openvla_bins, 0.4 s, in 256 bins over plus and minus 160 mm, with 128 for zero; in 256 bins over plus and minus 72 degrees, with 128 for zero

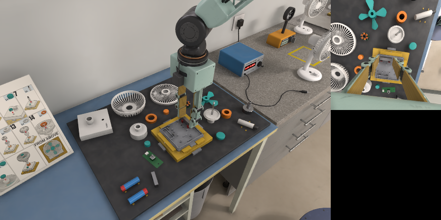R 81 22 853, 1 73 69, 58 56 -60, 55. Camera 689, -2 -72 -69

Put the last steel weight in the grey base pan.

105 153 91 129 134 133 80
